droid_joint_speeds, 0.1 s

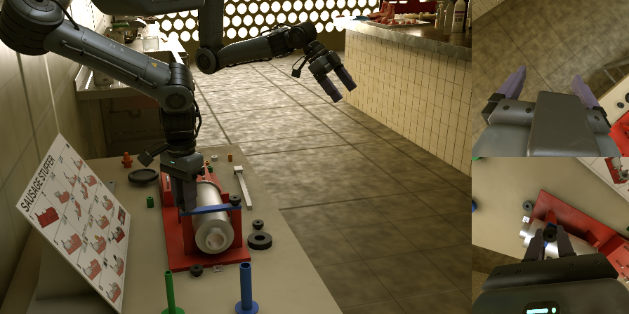R joints 51 61 -93 109 -59 -28 48, 323 -312 147, 0 0 -100, -99 14 0, 27. L joints -15 6 1 125 -2 -70 1, 467 275 289, 64 6 -77, -3 -99 -10, 94. Torso joints 666. Base. Camera 976 -1061 643, -52 77 -37, 84 55 -4

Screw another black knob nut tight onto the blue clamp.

[-0.23, -0.03, 0.31, -0.03, -0.16, -0.07, 2.08, 0.83, 0.00, 0.00, 0.00, 0.00, 0.00, 0.00, 0.00, 0.00, 0.000, 0.000, 0.000, 0.00]
